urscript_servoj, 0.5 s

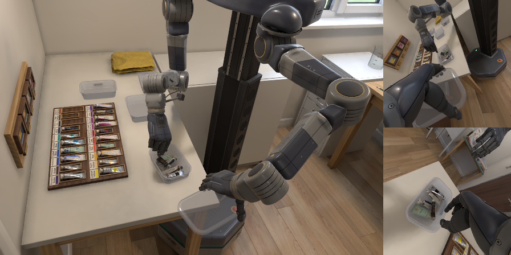R joints -58 8 29 105 10 -81 -47, 389 22 75, 17 -14 -97, 33 94 -8, 10, tips 15 28 125, 15 64 126, 7 43 74, -10 40 66, -21 39 60. L joints 61 87 -106 62 -51 87 71, 447 355 153, -4 1 -100, 26 97 0, 96, tips 16 17 121, 22 -113 120, 4 -108 124, -12 -110 120, -28 -104 102. Torso joints 666. Base. Camera 919 578 804, -61 -48 -63, -67 74 9
servoj([-1.0072, 0.1483, 0.5133, 1.8324, 0.1800, -1.4172, -0.8124]) # right
rq_move(227) # right
set_thumb([0.015, 0.028, 0.125]) # right
set_index([0.015, 0.064, 0.126]) # right
set_middle([0.007, 0.043, 0.074]) # right
set_ring([-0.010, 0.040, 0.066]) # right
set_little([-0.021, 0.039, 0.060]) # right
servoj([1.0664, 1.5100, -1.8468, 1.0871, -0.8832, 1.5230, 1.2398]) # left
rq_move(0) # left
set_thumb([0.016, 0.017, 0.121]) # left
set_index([0.022, -0.113, 0.120]) # left
set_middle([0.004, -0.108, 0.124]) # left
set_ring([-0.012, -0.110, 0.120]) # left
set_little([-0.028, -0.104, 0.102]) # left
set_torso([0.666])
set_base([0.000, 0.000, 0.0000])

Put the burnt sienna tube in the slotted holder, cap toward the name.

servoj([-1.0059, 0.1490, 0.5142, 1.8311, 0.1807, -1.4171, -0.8146]) # right
rq_move(229) # right
set_thumb([0.015, 0.029, 0.125]) # right
servoj([1.4134, 1.5250, -1.8622, 1.3036, -0.8552, 1.1628, 1.6277]) # left
set_thumb([0.010, -0.015, 0.124]) # left
set_index([0.022, -0.082, 0.127]) # left
set_middle([0.004, -0.096, 0.125]) # left
set_ring([-0.011, -0.096, 0.124]) # left
set_little([-0.028, -0.101, 0.104]) # left
set_base([0.000, 0.000, -0.0001])
